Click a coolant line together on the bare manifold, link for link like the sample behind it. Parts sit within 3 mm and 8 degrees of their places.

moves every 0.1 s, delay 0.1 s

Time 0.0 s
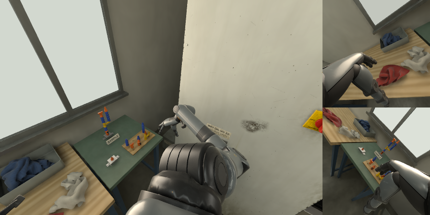C534 R514658405500600500405500530096t517487622i529606624m506607625r482607621e561603316 L379636274501600500595499470096t517513622i529394624m506393625r482393621e402552184 E427534

hold
R499501499
R495504496499500498500
R487509489496501496500e495506499
R477515482494502494500e490512497
R468519476494502492500e486515496
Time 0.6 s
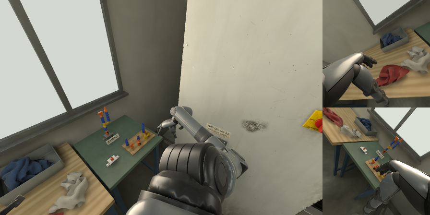C534 R506663399507600494406509532096t517487622i529606624m506607625r482607621e559606315 L379635275501600499595499470096t517513622i529394624m506393625r482393621e402552184 E427534

R459519471494503490500e483517495
R450515467496505489500e480519494
R442510463498506489500e477521493
R435502460501507492500e474521492
R430493458504508495500e472520490
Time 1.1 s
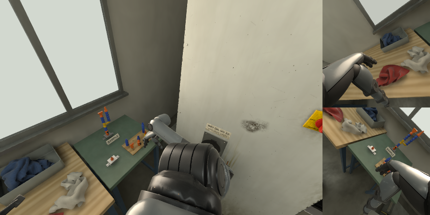C534 R477668379523596488413526541096t517487622i529606623m506607625r482607621e547617311 L379636274501600499596499470096t517513622i529394624m506393625r482393621e402552184 E427534

R429483457507510498500
R430473458509512502500
R434465459509512506500
R442460460508512510500e474512491
R451458464507512512500e478509492
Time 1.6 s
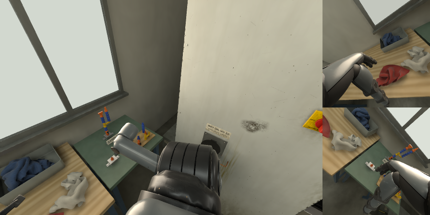C534 R441651357513599499422511562096t517487622i529606623m506607625r482607621e532625306 L379636275501600499596499470096t517513622i529394624m506393625r482393621e402552184 E427534

R462460469506510512500e481507493
R472467475504508511500e485505494
R482476483503506508500
R490487491501503505500
R497496497
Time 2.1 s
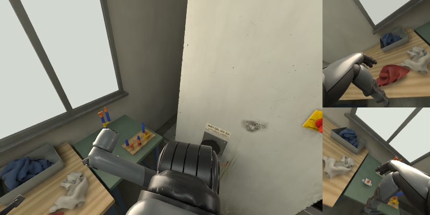C534 R428638347498600504430495571096t517487622i529606623m506607625r482607621e524628303 L379636275501600499595499470096t517513622i529394624m506393625r482393621e402552184 E427534

R500499500500500500500
hold
hold
B500500499
B500500494
B500500485
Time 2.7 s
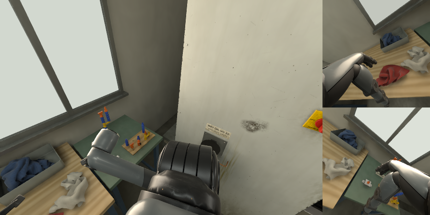C534 R429638347498600504430496571096t517487622i529606623m506607625r482607621e524628303 L379636275501600500596499470096t517513622i529394624m506393625r482393621e402552184 E427534

B499500473
B499500462
R502500502 L502499502 B499500453
R502500502 B499500446
L501500501 B499500439
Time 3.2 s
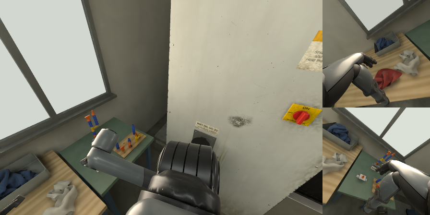C534 R429638348498600504430496571096t517487622i529606623m506607625r482607621e526628302 L379635275501600500595499470096t517513622i529394624m506393625r482393621e402552187 E427534

B499500433
R501500500 L500500500 B499500428
B499500424
B499500421
L501500501 B499500419
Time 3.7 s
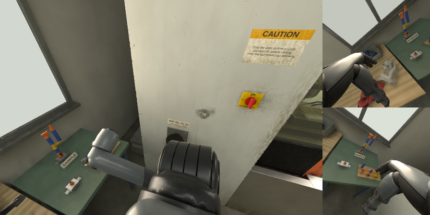C534 R429638348498600504430496571096t517487622i529606623m506607625r482607621e527628302 L379636275501600500595499470096t517513622i529394624m506393625r482393621e401552188 E427534

B498500419
B498500421
L501499499 B499500425
B499500429
B499500435
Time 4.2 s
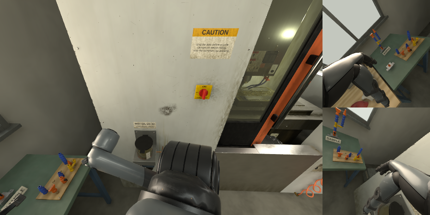C534 R429638348498600504430496571096t517487622i529606623m506607625r482607621e526628302 L379635275501600499595499470096t517513622i529394624m506393625r482393621e401552187 E427534

B499500442
B499500450
B499500458
R499499498 L500500498 B499500467
B500500478
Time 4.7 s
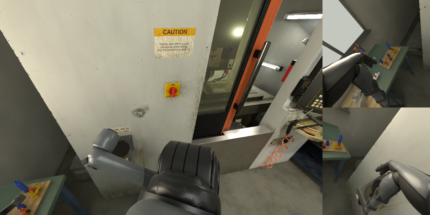C534 R429638347498600504430496571096t517487622i529606623m506607625r482607621e524628302 L379635275501600499595499470096t517513622i529394624m506393625r482393621e402552184 E427534

L499500498 B500500488
R498500499 L498500498 B502500499
B510500510
B522500522
R496501500 B535501533
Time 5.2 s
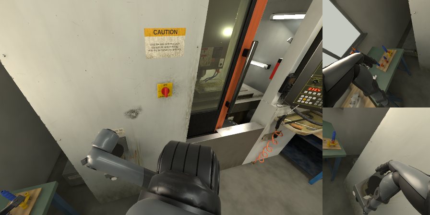C534 R428637348497600504430495571096t517487622i529606623m506607625r482607621e521628303 L378635275500600500596500470096t517513622i529394624m506393625r482393621e400552185 E427534

L493503500 B545502543
B552503549
R495501499 B557503552
B560503552
L502499498 B559503551
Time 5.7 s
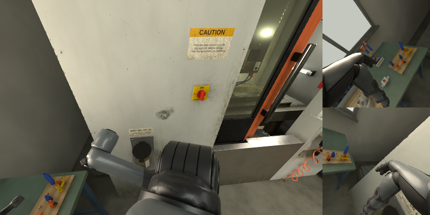C534 R428638347498600504430496571096t517487622i529606623m506607625r482607621e519628303 L379636274501600499596499470096t517513622i529394624m506393625r482393621e400552182 E427534

B555503549
B548502544
B540502535
B530501526
B518501515
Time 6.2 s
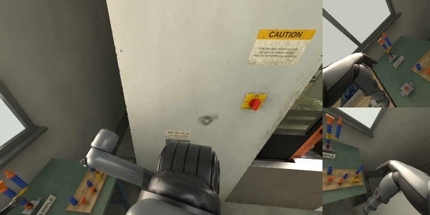C534 R429638347499600504430496571096t517487622i529606623m506607625r482607621e525628302 L380636274501600499595499470096t517513622i529394623m506393625r482393621e404552184 E427534

R506498500 L506497500
L506497501
hold
hold
hold
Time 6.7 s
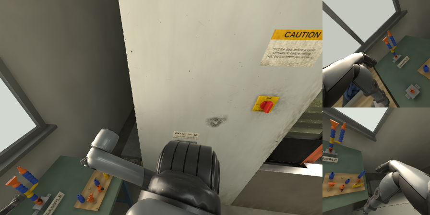C534 R428638347498600504430495571096t517487622i529606623m506607625r482607621e523628302 L379635275500600500595499470096t517513622i529394623m506393625r482393621e401552184 E427534

hold
hold
hold
hold
hold
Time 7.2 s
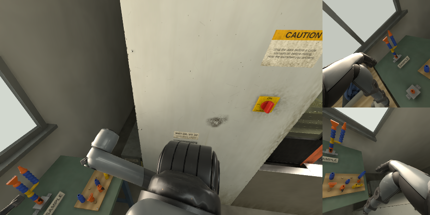C534 R428638347498600504430496571096t517487622i529606623m506607625r482607621e524628303 L379635275501600499595499470096t517513622i529394623m506393625r482393621e402552184 E427534

R500501500 L500501500 B500500500
R499506500e500505500 L499506500e500505500
R499513500e499513500 L499513500e500513500
R500520500e500519500 L500520500e500520500
R500525500e502521499 L500525500e500523501
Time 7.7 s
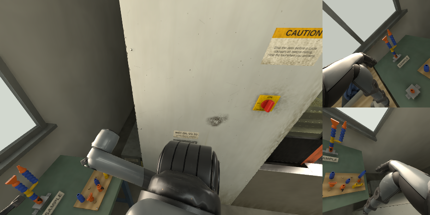C534 R429638348498600504430496571096t517487622i529606623m506607625r482607621e524629302 L379636275501600499596499470096t517513622i529394623m506393625r482393621e402554185 E427534

R501524500e501521499 L500525500e500523501
R500522500e501521499 L500522500e500522500
R500520500e500520500 L500519500e500520500
R500520499e500520500 L500519500e500519500
R500520500e500520500 L501520500e500520500
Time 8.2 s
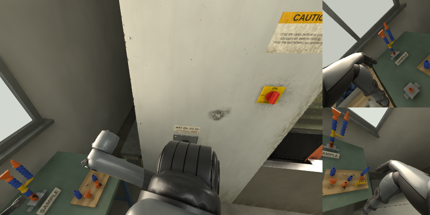C534 R428640347498600504430496571096t517487622i529606623m506607625r482607621e525628302 L379637275501600499596499470096t517513622i529394623m506393625r482393621e402553185 E427534

R500519500e500520500 L501520500e500520500
R500517500e499520501 L500517500e500519499
R500511500e497519502 L500512500e500515498
R500504500
hold
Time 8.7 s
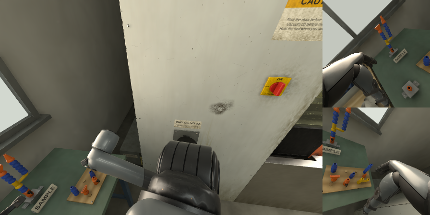C534 R428638347498600504430496571096t517487622i529606623m506607625r482607621e524628302 L379636275501600499595499470096t517513622i529394623m506393625r482393621e402552184 E427534

hold
hold
hold
E504501
E521506
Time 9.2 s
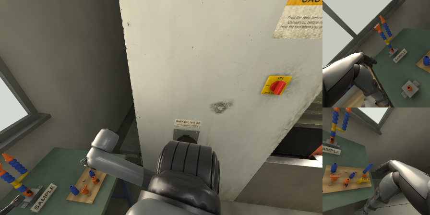C534 R429638348498600504430496571096t517487622i529606623m506607625r482607621e524628302 L379636275501600499595499470096t517513622i529394623m506393625r482393621e402552185 E427534

E549513
E583522
E613530
E634536
E643538
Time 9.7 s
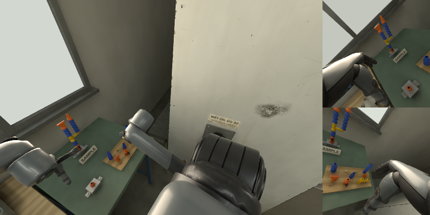C541 R487635368500600505468496594096t517487622i529606623m506607625r482607621e553626286 L411633324500600499573499432096t517513622i529394623m506393625r482393621e393550232 E453541

E638537
E621532
E593525
E557515
hold
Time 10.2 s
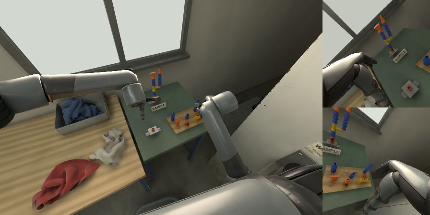C550 R570632352503600504529496596096t517487622i529606623m506607625r482607621e576623247 L482630360500600499520499402096t517513622i529394623m506393625r482393621e414547297 E489551

hold
hold
hold
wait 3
R497503503500501500500
R489511512500503501500e497501510
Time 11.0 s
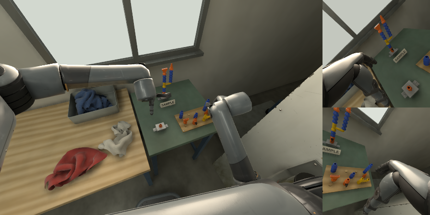C551 R572632351503600504531496595096t517487622i529606623m506607625r482607621e576623245 L485630360500600499518499402096t517513622i529394623m506393625r482393621e416547299 E490551

R479520522500505501500e495502519
R471526529500507500500e492501526
R468526530501507499500e490500528 L499500501
R471520525502505499500e491499523
R481512515501503499500e494499515
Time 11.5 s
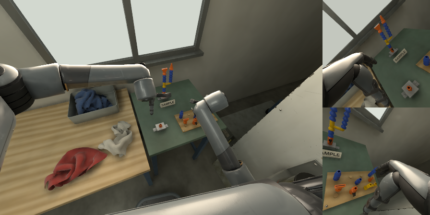C551 R559644363504600504541495591096t517487622i529606623m506607625r482607621e572623258 L485630360500600499518499402096t517513622i529394623m506393625r482393621e415546298 E490551

R492505506
R499501501501500500500
hold
hold
hold
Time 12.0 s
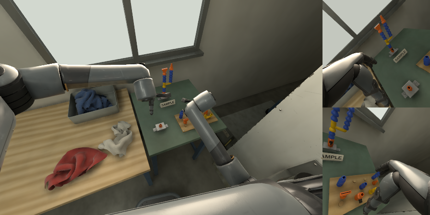C551 R556646366504600505542494590096t517487622i529606623m506607625r482607621e571623260 L485630361500600499518499402096t517513622i529394623m506393625r482393621e415547299 E490551

Rr500499500
Rr502482501
Rr504452490
Rr505437462
Rr503454450
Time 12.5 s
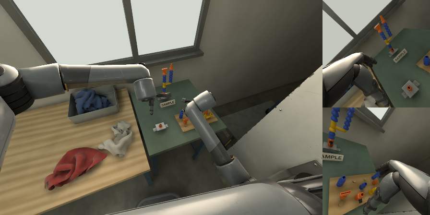C551 R556646366504600505542494590096t517487622i529606623m506607625r486560611e571623259 L485630360500600499518499402096t517513622i529394623m506393625r482393621e415546298 E490551

hold
Rr500497479
Rr500500492
Rr500500495
Lr500501500
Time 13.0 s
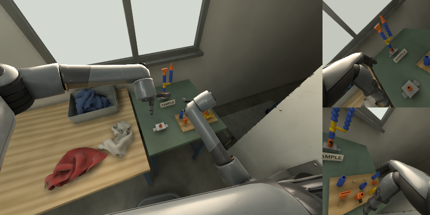C551 R556646366504600505542494590096t517487622i529606623m506607625r487541568e571623259 L485630360500600499518499402096t517513622i529394623m506393625r482393621e415546298 E490551

Lr502518501
Lr504547491
Lr505563462
Lr503547446
hold
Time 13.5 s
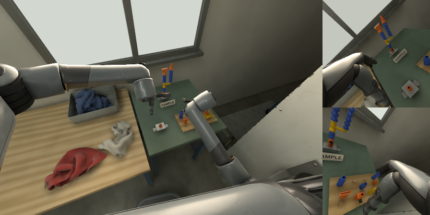C551 R556646366504600505542494590096t517487622i529606623m506607625r487541567e571623259 L485630360500600499518499402096t517513622i529394623m506393625r487457588e415546298 E490551

hold
Lr500500494
Rt500502501i500498501m500498500 Lt500498501i500502501m500502500
R500506499t500507502i499493501m500492500 L498500498501499498500t500493502i499507501m500508500
R500513498t500511502i499489501m500488500 L496501496502499495500t500489502i499511501m500512500
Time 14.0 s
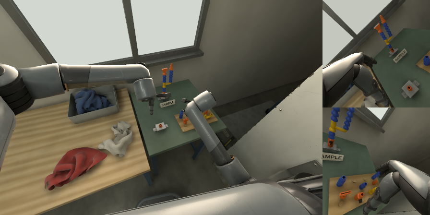C551 R556647366504600505542494590096t517489623i529603624m506605625r487541567e571623259 L485630360501600500518500402096t517511623i529397624m506396625r487460567e415546298 E490551

R500521496t500510501i499488500m500488500 L493502493503498490500t500490501i499512500m500512500
R500527495500501500500t500512500i499489500m500488500 L491503491505497487500t500488500i499511500m500512500
R501525496t500510500i499488500m500488500 L489504489506497485500t500490500i499512500m500512500
R501519497t500510500i499488500m500488500 L489505488506496484500t500490500i499512500m500512500
R501510498t500512500i499488500m500488500 L489505488506496483500t500488500i499512500m500512500
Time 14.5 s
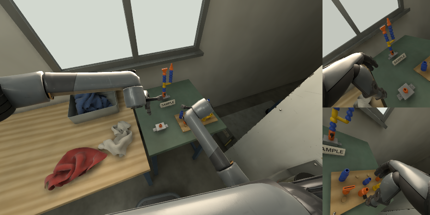C551 R556659364504600504543494590062t517506624i527584625m506585625r487541567e571623255 L481632356524596510524504403062t517494624i527416625m506415625r487460567e402550290 E490551

R500503499t500511500i499488500m500488500 L489505489506497483500t500489500i499512500m500512500
R500500500t500510500i499489500m500488500 L489505489506497483500t500490500i500505500m500507500
R500500500t500509500i500495500m500495500 L489505488506496484500t500491500i500505500m500505500
Rt500504500i500499500 L489505488505496484500t500497499i500503499m500503499
Rt500511498i499493499m500494498r500500499 L491505489505496484500t501481496i499513498m500512497r500500498
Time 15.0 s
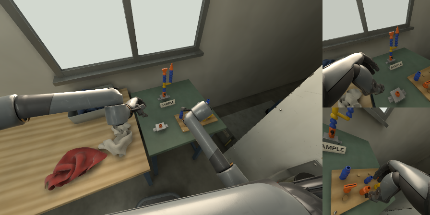C551 R556660364504600504543494590035t517519624i526571625m506572625r487541567e571624255 L476634350549584521531506405038t517481624i526426625m506426625r487460567e389558277 E490551

Rt500501500i500498500m500498500r500499500 L495505490505497485500t500498500i500501500m500502500r500500501e483538465
Rt500504499i500497499m500498499 L496504491504498488500t501488498i500505499m500505499r500500499e486557453
Rt501518496i499492498m500492498r500500498 L493504493504498490500t499507502i500494501m500495502r500500501e493562447
Rt499500500i500502500m500500501r500501500 L490504493505497489500e501561442
Rt500497501i500503501r500500501 L489505491506496486500m500496501e509557438
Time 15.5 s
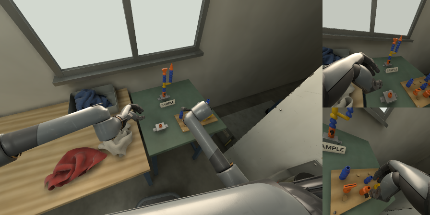C551 R556660364504600504543494590014t517534621i525564623m506565623r487540565e571624255 L473635345568566531538505408029t517475623i526430624m506430624r487460566e383584252 E490551

Rr500500501 L489506489506496484500e514547441
Rm500502500 L489507489507496483500e516536449
Rt500498500 L490507490507496483500e517528456
L491507490506496483500e518523462
L491507490506496483500
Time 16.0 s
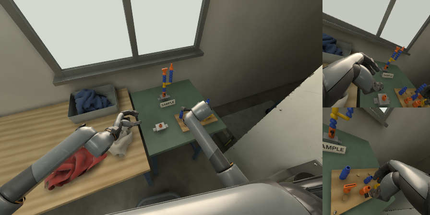C551 R556660364504600504543494590028t517524623i526569625m506569624r487540567e571624255 L468638340581539543546502411033t517478624i526428625m506428625r487460567e391602226 E490551

L491506490506496484500
L493505492505497487500
L495504494503497491500
L497502497502498495500
hold
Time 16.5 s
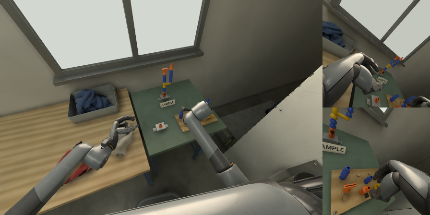C551 R556660364504600504543494590029t517524623i526569625m506569624r487540567e571624255 L464639336585519550551499414033t517478624i526428625m506428625r487460567e397607217 E490551

hold
hold
hold
R500508501500500499500
R500516502
R499521502
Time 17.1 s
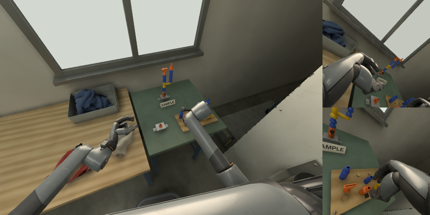C551 R556662365505600504543494590029t517524623i526569625m506569624r487540567e570624255 L464639336585518550551499414033t517478624i526428625m506428625r487460567e397607217 E490551

R499522501
R500521501
R500517500e502499500
R500509500
hold
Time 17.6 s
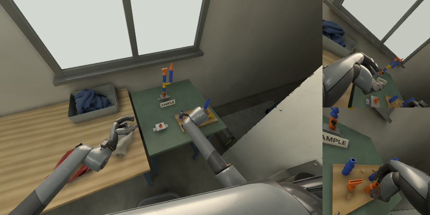C551 R556673365505600504543494590029t517524623i526569625m506569624r487540567e570624255 L464639336585518550551499414033t517478624i526428625m506428625r487460567e397607217 E490551

R500500500
hold
hold
R500500499500497500500t500505500i499494500m500495500
R499500499500494501500t500511500i499489500m500489500
R500500499500495501500t500506499i500497499m500497499
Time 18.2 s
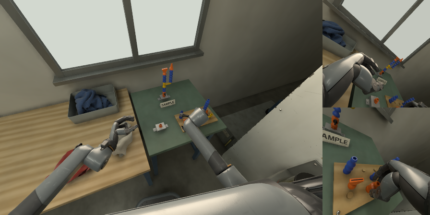C551 R556673365504600505538494592017t517529624i525563625m506563625r487540567e572623254 L464639336585518550551499414033t517478624i526428625m506428625r487460567e397607217 E490551

Rt502523492i499489496m500490495r500500498
Rt502519493i499492496m500493496r500500497
Rt501510497i500495499m500494498 L500500500
Ri500496499m500493497r500500497
Rt501508498i500495499m500492497
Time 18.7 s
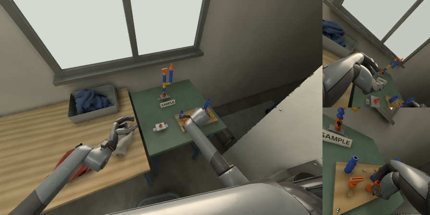C551 R556673365504600505537494593010t517535622i525561624m506563624r487540563e572623254 L464639336585518550551499414033t517478624i526428625m506428625r487460567e397607217 E490551

Rt501510497i500494498m500491497
R500499500t501512497
R500493500t501513496i500493498m500490496
R499484500t501515495
R496474500t501516495i499492498m500488495
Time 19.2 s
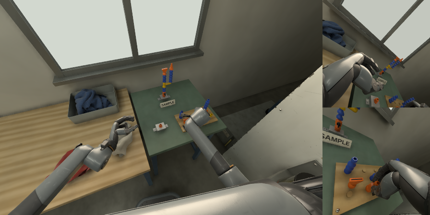C551 R556668365504600505537494593009t517535622i525560624m506563624r487540562e572623254 L464639336585518550551499414033t517478624i526428625m506428625r487460567e397607217 E490551

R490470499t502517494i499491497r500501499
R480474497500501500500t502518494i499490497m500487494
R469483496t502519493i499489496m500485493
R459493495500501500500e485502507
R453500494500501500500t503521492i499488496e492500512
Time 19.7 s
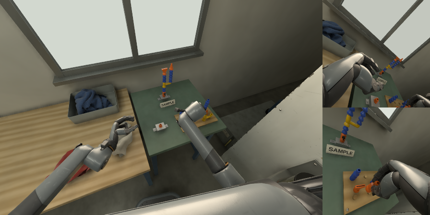C551 R540658363504600505539494592009t517536622i525560624m506563625r487541561e567624256 L464639336585518550551499414033t517478624i526428625m506428625r487460567e397607217 E490551

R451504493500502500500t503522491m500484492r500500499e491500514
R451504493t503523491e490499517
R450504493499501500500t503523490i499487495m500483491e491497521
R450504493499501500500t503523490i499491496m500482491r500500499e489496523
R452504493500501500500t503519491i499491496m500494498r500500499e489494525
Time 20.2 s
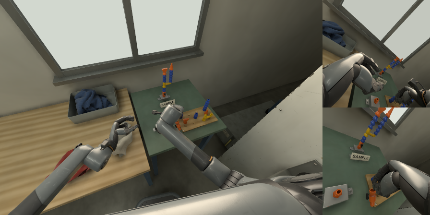C551 R512661359505600505541494591000t517545620i524554622m506550619r487541560e562623266 L464639336585518550551499414033t517478624i526428625m506428625r487460567e397607217 E490551

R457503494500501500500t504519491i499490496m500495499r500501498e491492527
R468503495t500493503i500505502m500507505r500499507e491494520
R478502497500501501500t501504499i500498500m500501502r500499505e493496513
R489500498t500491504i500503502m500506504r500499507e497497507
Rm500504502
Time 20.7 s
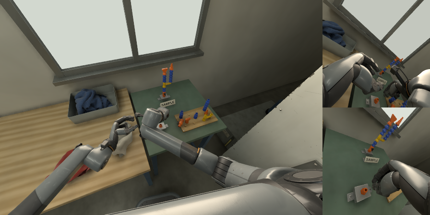C551 R500662357505600505543494590000t517543621i524556624m506554623r487541565e558620276 L464639336585518550551499414033t517478624i526428625m506428625r487460567e397607217 E490551

hold
hold
R502500500501498498500t500495500i500504500m500504500
R504501500502495497500t500490500i501509500m500509500
R507502500503492495500t500488500i501511500m500511500
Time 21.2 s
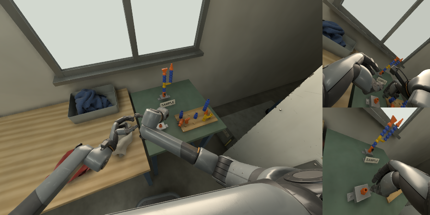C551 R501662357507599507538491592015t517531624i525563625m506563625r487541567e559620276 L464639336585518550551499414033t517478624i526428625m506428625r487460567e397607217 E490551

R510503500504489493500
R511503500504488491500
R512504500505487491500
R512504500505486491500
R512504499505486491500
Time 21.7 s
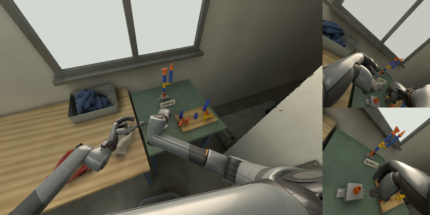C551 R507664358519596518515479597028t517524624i526569625m506569625r487541567e569619275 L464639336585518550551499414033t517478624i526428625m506428625r487460567e397607217 E490551

R512504500505487491500
R512504500505487491500
R512504500505487491500e522491503
R513505500505487491500
R513504500505486491500
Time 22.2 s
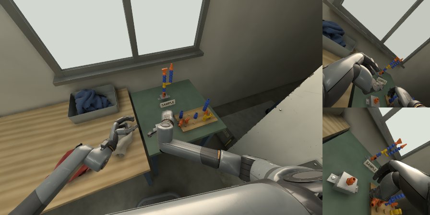C551 R514665358530590533486469594028t517524624i526569625m506569625r487541567e581614276 L464639336585518550551499414033t517478624i526428625m506428625r487460567e397607217 E490551

R512504499504486491500
R513504500505487491500
R513505500505487491500
R513505500505487491500
R513504500505487491500
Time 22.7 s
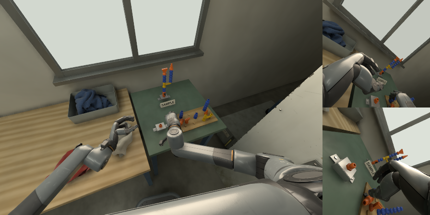C551 R521668359534579551454466582028t517524624i526569625m506569625r487541567e591609276 L464639336585518550551499414033t517478624i526428625m506428625r487460567e397607217 E490551

R513504500505486491500
R513504500505486491500
R514504500505487491500
R513505500505487491500e514485505
R513505501504487491500
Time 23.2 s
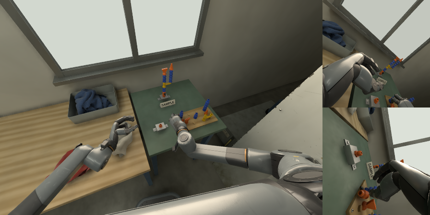C551 R528669359532568565432469566028t517524624i526569625m506569625r487541567e600601277 L464639336585518550551499414033t517478624i526428625m506428625r487460567e397607217 E490551

R512504501504488492500
R509503500503491494500
R507502500502494496500
hold
hold
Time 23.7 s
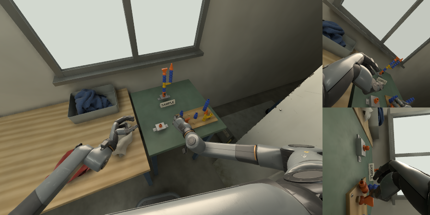C551 R532671360528562573420473554028t517524624i526569625m506569625r487541567e604597278 L464639336585518550551499414033t517478624i526428625m506428625r487460567e397607217 E490551

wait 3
Rt499497500m500487500
Rm500479490
Rm500479490
Rm500480488
Rm500483486
